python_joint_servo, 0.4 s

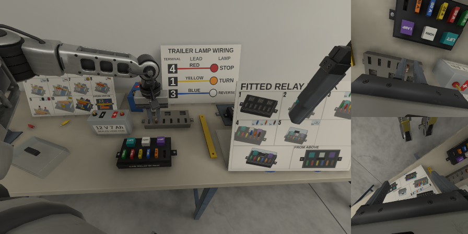R joints 137 44 -98 116 -49 97 -107, 308 -147 326, 0 0 -100, 0 100 0, 110. L joints 104 50 -113 103 -84 76 -107, 442 237 87, -1 0 -100, -39 92 0, 19. Torso joints 429. Base. Camera 118 29 447, 69 25 -68, 35 -94 0
right.servo_j([2.386, 0.765, -1.717, 2.032, -0.860, 1.693, -1.873])
right.gripper.move(0.110)
left.servo_j([1.812, 0.881, -1.974, 1.804, -1.462, 1.330, -1.866])
left.gripper.move(0.019)
torso.move(0.429)
base.move(0.000, 0.000, 0.000)

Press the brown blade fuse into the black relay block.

left.servo_j([1.755, 0.812, -1.989, 1.568, -1.434, 1.290, -2.035])
